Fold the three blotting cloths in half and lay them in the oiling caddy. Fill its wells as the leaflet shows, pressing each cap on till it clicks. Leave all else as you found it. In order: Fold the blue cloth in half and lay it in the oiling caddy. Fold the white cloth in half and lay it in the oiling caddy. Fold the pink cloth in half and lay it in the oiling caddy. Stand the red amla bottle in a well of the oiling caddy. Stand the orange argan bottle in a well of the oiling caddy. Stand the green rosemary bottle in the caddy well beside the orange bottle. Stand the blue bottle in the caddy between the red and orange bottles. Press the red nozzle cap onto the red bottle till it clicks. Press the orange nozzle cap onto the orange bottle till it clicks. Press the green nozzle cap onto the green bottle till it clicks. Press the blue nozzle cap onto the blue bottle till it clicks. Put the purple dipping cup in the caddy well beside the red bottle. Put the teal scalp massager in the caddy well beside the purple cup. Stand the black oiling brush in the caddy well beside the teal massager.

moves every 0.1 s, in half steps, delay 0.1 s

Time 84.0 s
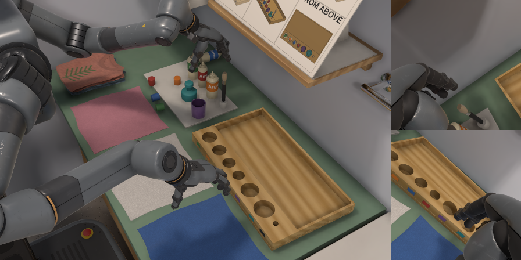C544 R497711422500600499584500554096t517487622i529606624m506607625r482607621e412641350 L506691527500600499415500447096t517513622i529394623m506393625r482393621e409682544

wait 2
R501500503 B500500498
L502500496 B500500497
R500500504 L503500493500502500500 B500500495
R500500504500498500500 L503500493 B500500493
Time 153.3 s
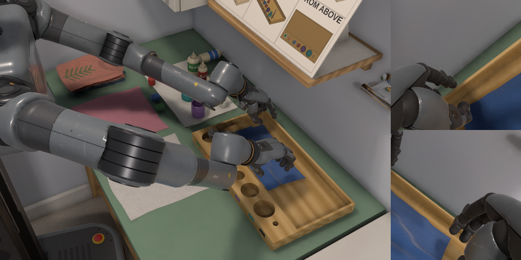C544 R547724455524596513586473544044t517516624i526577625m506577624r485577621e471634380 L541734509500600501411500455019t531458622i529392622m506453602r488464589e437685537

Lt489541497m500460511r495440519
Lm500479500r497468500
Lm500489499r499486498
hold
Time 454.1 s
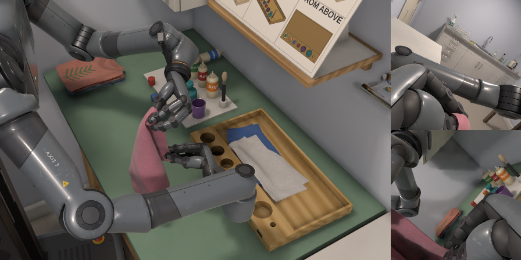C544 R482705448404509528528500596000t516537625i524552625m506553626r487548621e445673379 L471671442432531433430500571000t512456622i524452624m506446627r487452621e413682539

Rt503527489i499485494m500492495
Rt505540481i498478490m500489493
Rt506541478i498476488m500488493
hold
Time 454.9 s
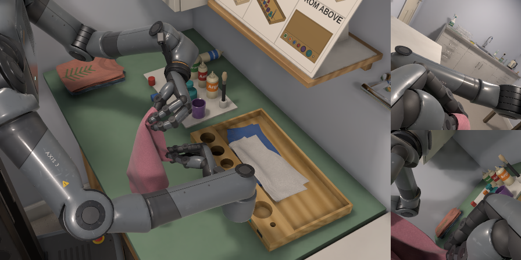C544 R482705448404509528528500596000t515542624i524550625m506553626r487548621e445673380 L471671442432531433430500571000t512456622i524452624m506446627r487452621e413682539

hold
hold
hold
hold
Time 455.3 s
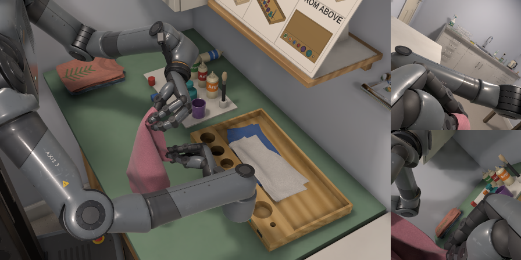C544 R482705448404509528528500596000t515542624i524550625m506553626r487548621e445673380 L471671442432531433430500571000t512456622i524452624m506446627r487452621e413682539

hold
hold
hold
hold
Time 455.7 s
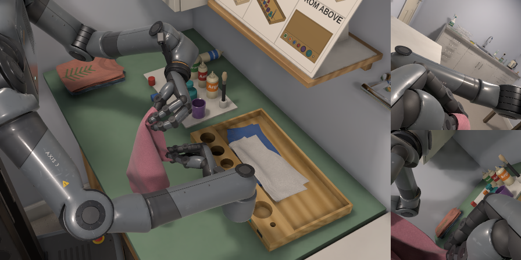C544 R482705448404509528528500596000t515542624i524550625m506553626r487548621e445673380 L471671442432531433430500571000t512456622i524452624m506446627r487452621e413682539

hold
hold
hold
hold
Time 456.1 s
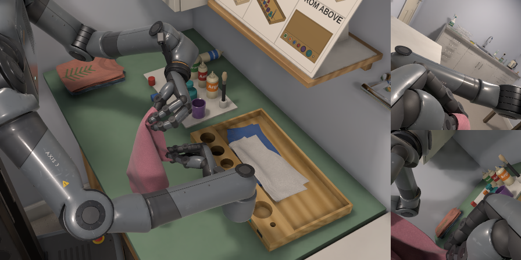C544 R482705448404509528528500596000t515542624i524550625m506553626r487548621e445673380 L471671442432531433430500571000t512456622i524452624m506446627r487452621e413682539

hold
hold
hold
hold
hold
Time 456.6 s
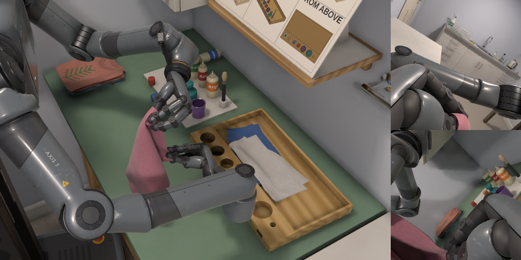C544 R482705448404509528528500596000t515542624i524550625m506553626r487548621e445673380 L471671442432531433430500571000t512456622i524452624m506446627r487452621e413682539

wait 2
Rt506530485i499483492m500491494r500503500
Rt503508495i500503500m500504498r499511501
Rt502485500i502516501m500515500r498520500
Rt502479500i502520501m500518500r498523501
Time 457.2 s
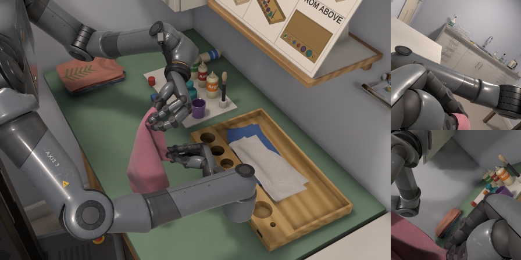C544 R482705448404509528528500596000t515542623i524551625m506555625r487551621e445673380 L471671442432531433430500571000t512456622i524452624m506446627r487452621e413682539

Rt502476501i502520500m500516500r499514499
Rt500487500i501511498m500507499r499507499
Rt500496500i500503499r500501499
Rt499501500
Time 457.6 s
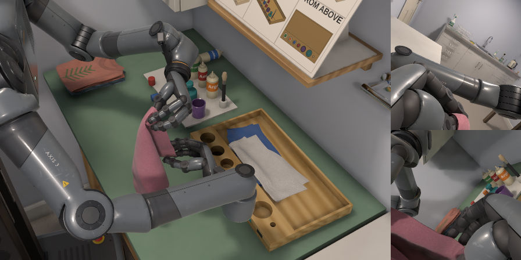C544 R482705448404509528528500596033t517522623i526571626m506572625r485572622e445673380 L471671442432531433430500571000t512456622i524452624m506446627r487452621e413682539

hold
Rt500501500
hold
hold
